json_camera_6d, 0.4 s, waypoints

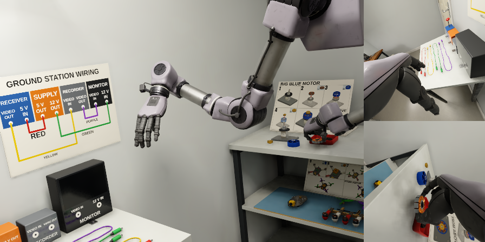R 623 83 1627, 49 61 62, -70 -14 70, 28, tips 13 15 124, 23 72 125, 5 44 69, -11 40 60, -27 38 55. L -107 55 1139, 3 97 23, 39 -23 89, 96, tips 15 12 123, 26 -105 124, 5 -106 125, -16 -106 122, -40 -102 103. Base. Camera 516, -12 -97 -19
{"right": {"position": [0.623, 0.083, 1.627], "rotation": [-0.513, 0.777, -0.365, -0.705, -0.138, 0.696], "gripper": 0.028, "thumb": [0.013, 0.015, 0.124], "index": [0.023, 0.072, 0.125], "middle": [0.005, 0.044, 0.069], "ring": [-0.011, 0.040, 0.060], "little": [-0.027, 0.038, 0.055]}, "left": {"position": [-0.107, 0.055, 1.139], "rotation": [-0.920, -0.059, 0.387, 0.390, -0.226, 0.893], "gripper": 0.096, "thumb": [0.015, 0.012, 0.123], "index": [0.026, -0.105, 0.124], "middle": [0.005, -0.106, 0.125], "ring": [-0.016, -0.106, 0.122], "little": [-0.040, -0.102, 0.103]}, "base": [0.000, 0.000, 0.000]}

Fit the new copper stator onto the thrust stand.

{"right": {"position": [0.578, 0.019, 1.697], "rotation": [-0.440, 0.787, -0.433, -0.789, -0.109, 0.605], "gripper": 0.013, "thumb": [0.017, 0.033, 0.121], "index": [0.021, 0.054, 0.121], "middle": [0.005, 0.044, 0.065], "ring": [-0.011, 0.041, 0.056], "little": [-0.027, 0.039, 0.052]}, "left": {"position": [-0.107, 0.055, 1.139], "rotation": [-0.920, -0.059, 0.387, 0.390, -0.226, 0.893], "gripper": 0.096, "thumb": [0.015, 0.012, 0.123], "index": [0.026, -0.105, 0.124], "middle": [0.005, -0.106, 0.125], "ring": [-0.016, -0.106, 0.122], "little": [-0.040, -0.102, 0.103]}, "base": [0.000, 0.000, 0.000]}
